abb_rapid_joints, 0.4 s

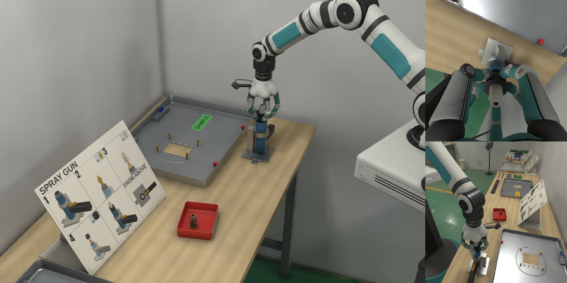R joints 0 52 78 0 50 98, 701 0 174, 0 0 -100, -14 -99 0, 35, tips 0 -25 146, 23 -8 146, 15 21 146, -15 22 146, -25 -8 146. Torso joints 851. Camera -487 1318 1191, 62 -57 -54, -67 -74 -1
MoveAbsJ [0.0,51.8,78.0,-0.1,49.7,98.1], vmax, fine, tool0;
g_MoveTo 35.3;
Set_thumb [0.0,-24.8,145.8];
Set_index [23.5,-7.7,145.6];
Set_middle [15.2,20.5,145.5];
Set_ring [-15.2,21.8,145.6];
Set_little [-24.7,-8.1,145.8];
Set_torso [851.4];

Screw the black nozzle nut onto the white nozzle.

MoveAbsJ [0.1,51.9,78.1,0.3,49.8,146.6], vmax, fine, tool0;
g_MoveTo 34.8;
Set_thumb [0.0,-25.9,145.9];
Set_index [24.2,-7.8,146.2];
Set_middle [15.4,21.2,146.1];
Set_ring [-15.3,22.5,146.2];
Set_little [-25.4,-8.2,146.4];
